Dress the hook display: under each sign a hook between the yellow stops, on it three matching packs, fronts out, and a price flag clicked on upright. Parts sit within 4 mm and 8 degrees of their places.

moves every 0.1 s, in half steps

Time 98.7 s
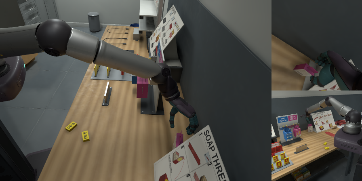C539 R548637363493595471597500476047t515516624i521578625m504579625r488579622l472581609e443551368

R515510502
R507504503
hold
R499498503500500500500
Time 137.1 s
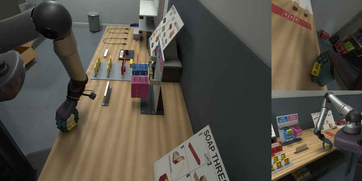C539 R425670387500600500449500414044t515519624i522578626m504578626r487570622l473572609e441541374

R514430515498496485500
R526430526493494474500
R538442538490492464500
R544454544489490460500
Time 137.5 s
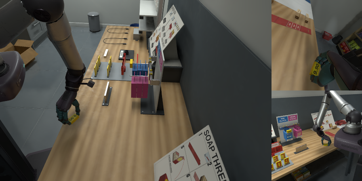C539 R430659391513599497452503413044t515519624i522578626m504578626r487570622l473572609e437530378

R546462544488488458500e492474571
R548464543487488456500
R548466543487488456500
R549468545489488455500
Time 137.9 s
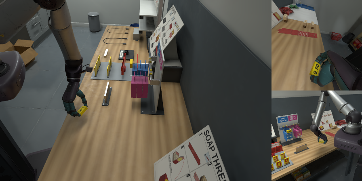C539 R439652398537592491459508409044t515519624i522578626m504578626r487570622l473572609e435526391

R547468546490488457500
R546468544490490457500
R548468543487490456500
R547468542487490456500
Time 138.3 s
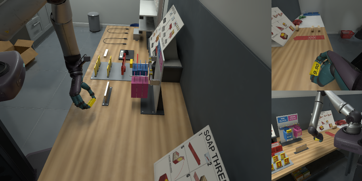C539 R448647405557581489467511406044t515519624i522578626m504578626r487570622l473572609e434525404

R548468543489488455500
R547468542489488455500
R550470542489488455500
R549470540488488458500
